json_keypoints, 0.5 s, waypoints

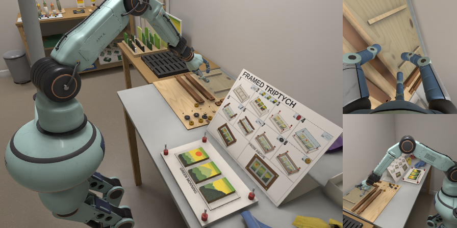R 683 207 898, 69 0 -73, 38 -85 36, 64, tips 0 -54 146, 11 5 147, -47 27 147. Base. Camera 22 -776 1478, 34 73 -59, 91 -42 -1
{"arm": {"points": [600.8, 207.2, 984.7, 667.3, 242.6, 882.2, 699.4, 171.2, 912.9], "thumb": [0.0, -54.0, 146.5], "index": [10.6, 5.5, 147.1], "middle": [-46.9, 27.1, 146.8]}, "base": [0.0, 0.0, 0.000]}

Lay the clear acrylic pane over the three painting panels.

{"arm": {"points": [602.3, 219.6, 977.7, 671.9, 253.5, 877.0, 699.6, 180.1, 906.2], "thumb": [0.0, -53.4, 146.6], "index": [10.9, 5.6, 147.1], "middle": [-46.7, 26.9, 146.9]}, "base": [-0.1, 0.1, 0.000]}
